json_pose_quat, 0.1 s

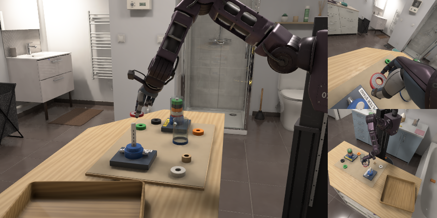R 280 -579 988, 21 -26 -94, -77 -64 0, 29, tips 13 9 105, 13 64 105, 5 37 57, -8 35 50, -18 34 45. Base. Camera 1010 12 1282, -80 -53 -29, -55 83 0
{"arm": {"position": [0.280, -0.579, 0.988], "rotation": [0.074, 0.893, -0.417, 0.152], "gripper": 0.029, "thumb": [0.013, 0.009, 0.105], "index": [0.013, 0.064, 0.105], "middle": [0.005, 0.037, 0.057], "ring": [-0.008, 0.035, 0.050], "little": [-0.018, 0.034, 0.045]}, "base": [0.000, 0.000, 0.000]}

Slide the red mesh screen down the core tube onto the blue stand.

{"arm": {"position": [0.314, -0.563, 1.012], "rotation": [0.064, 0.910, -0.378, 0.159], "gripper": 0.013, "thumb": [0.013, 0.016, 0.104], "index": [0.013, 0.058, 0.104], "middle": [0.005, 0.037, 0.056], "ring": [-0.008, 0.034, 0.050]}}
